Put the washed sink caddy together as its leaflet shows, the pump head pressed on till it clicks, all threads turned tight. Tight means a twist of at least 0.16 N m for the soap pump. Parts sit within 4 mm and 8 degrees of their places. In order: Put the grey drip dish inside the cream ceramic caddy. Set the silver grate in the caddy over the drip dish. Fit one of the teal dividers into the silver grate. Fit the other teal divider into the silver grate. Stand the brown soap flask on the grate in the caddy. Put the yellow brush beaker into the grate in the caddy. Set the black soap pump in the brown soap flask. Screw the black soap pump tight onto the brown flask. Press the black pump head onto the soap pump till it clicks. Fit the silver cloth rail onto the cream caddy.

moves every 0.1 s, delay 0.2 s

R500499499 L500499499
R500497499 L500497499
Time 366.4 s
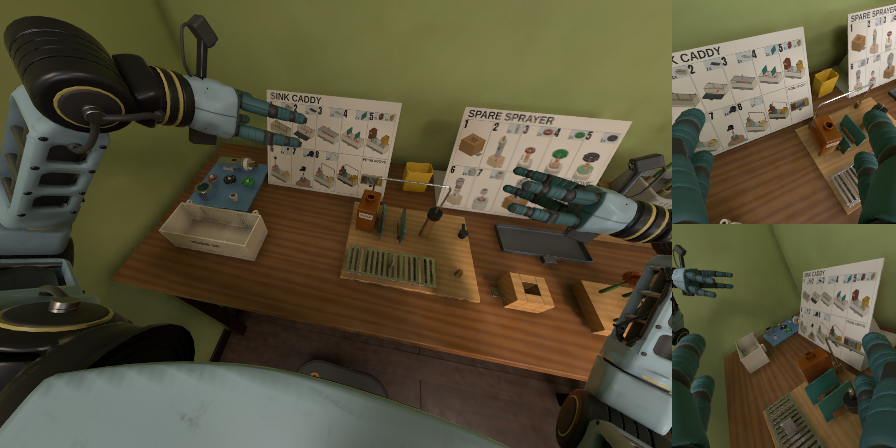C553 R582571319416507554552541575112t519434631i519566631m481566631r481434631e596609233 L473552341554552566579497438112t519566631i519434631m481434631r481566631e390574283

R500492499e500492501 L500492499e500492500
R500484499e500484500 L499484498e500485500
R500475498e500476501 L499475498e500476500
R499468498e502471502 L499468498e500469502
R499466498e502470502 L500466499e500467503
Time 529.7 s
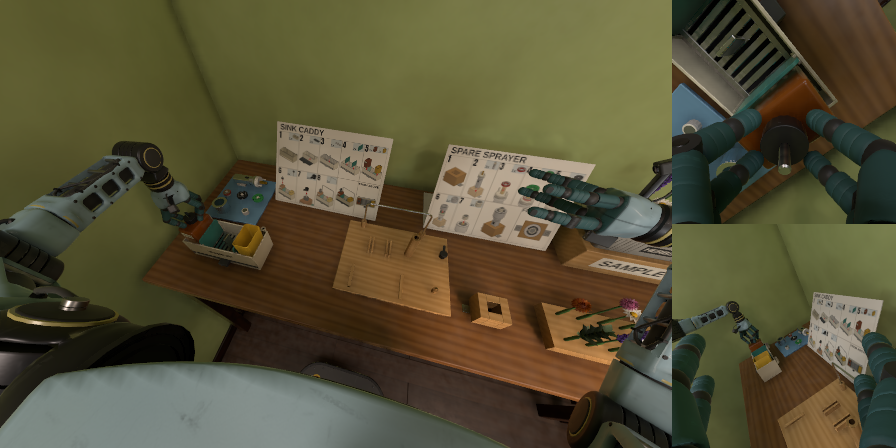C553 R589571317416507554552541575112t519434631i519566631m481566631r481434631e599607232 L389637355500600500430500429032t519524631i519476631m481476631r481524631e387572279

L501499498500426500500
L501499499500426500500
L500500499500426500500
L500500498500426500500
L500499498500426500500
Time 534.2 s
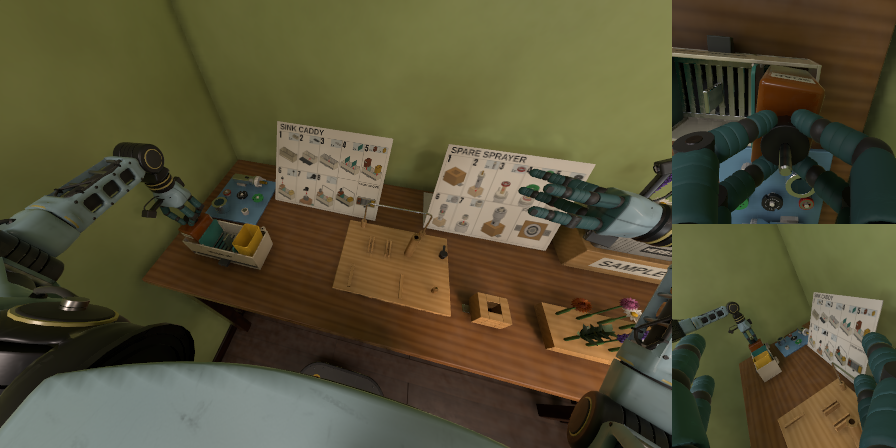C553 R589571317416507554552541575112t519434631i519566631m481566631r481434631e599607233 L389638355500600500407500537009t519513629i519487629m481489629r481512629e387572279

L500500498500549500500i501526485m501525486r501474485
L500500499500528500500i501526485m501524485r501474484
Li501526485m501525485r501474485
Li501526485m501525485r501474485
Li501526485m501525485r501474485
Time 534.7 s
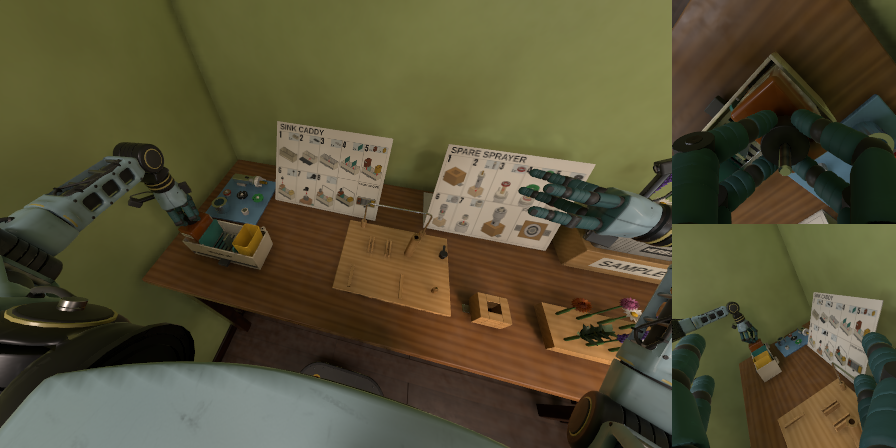C553 R589571317416507554552541575112t519434631i519566631m481566631r481434631e599607233 L389638355500600499454501589009t519513629i519487629m481489629r481512629e387571279

Li501526485m501525485r501474485
Lt499489496i501520490m501519490r501480490
L500499499t500496498i500507497m500507497r500493497
L500498499t500501500i500499500m500499500r500501500
Lt500503500i500497500m500497500r500503500
L500499499500497500500t499504500i500496500m500496500r500504500
L500499498500478500500t499508501i500493501m500490501r500508501
L500499498500455501500t499510501i500491501m500488501r500510501e500498500
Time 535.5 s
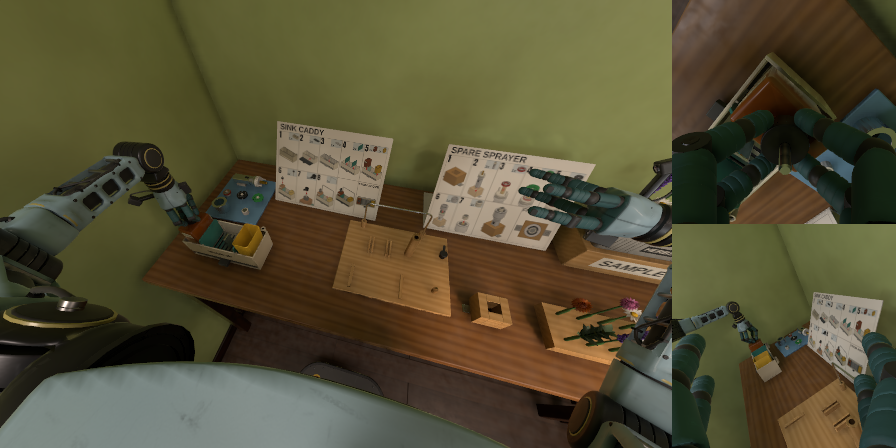C553 R589571317416507554552541575112t519434631i519566631m481566631r481434631e599607233 L389637355500600499455501589016t520516629i519484629m481486629r481516629e387571279

L500499498500438501500t499507501i500490501m500488501r500507501
L501499499501430500500t500502501i500495501m500495501
L501499499501428500500i500499501m500499501r500501501
L501499499500427500500
L500499498500426500500
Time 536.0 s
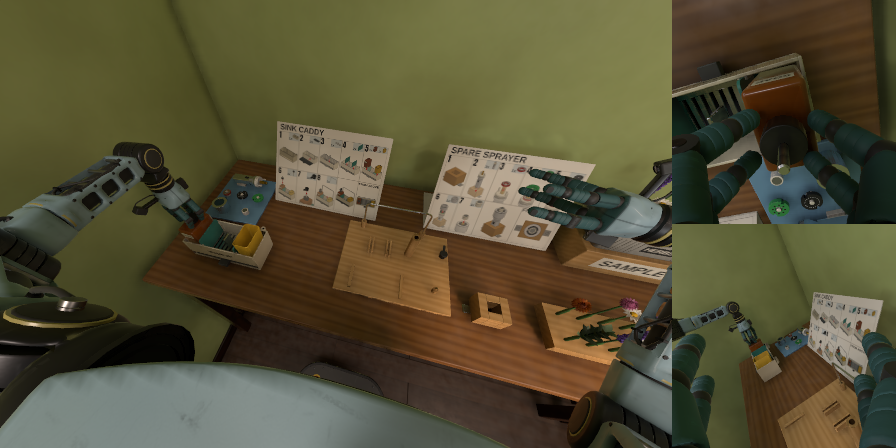C553 R589571317416507554552541575112t519434631i519566631m481566631r481434631e599607233 L389637355500600500406500533034t519524631i519474631m481474631r481524631e387571279

L500499498500426500500m500501500
L500499498500426500500
L500499499500426500500
L500499499500426500500
L501500498500426500500
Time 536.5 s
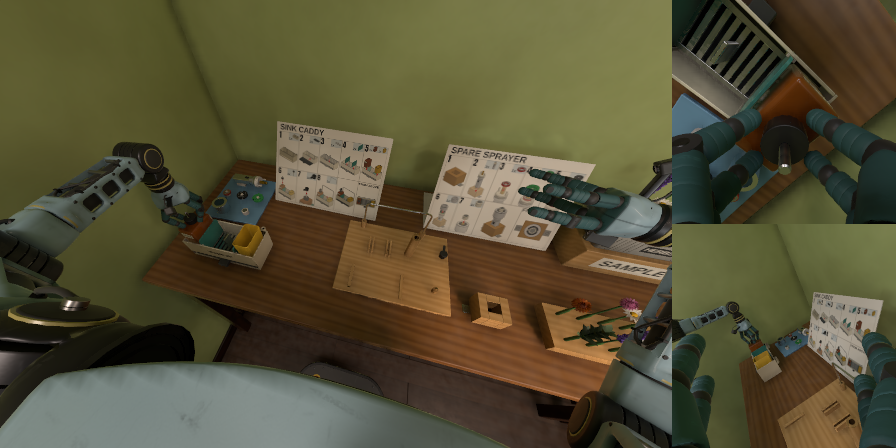C553 R589571317416507554552541575112t519434631i519566631m481566631r481434631e599607233 L389637355500600500423500437032t519524631i519476631m481475631r481524631e387572279

L501500498501426500500
L501500498501426500500
L500499499501426500500
L500499499500426500500
L500499499500426500500e502503501
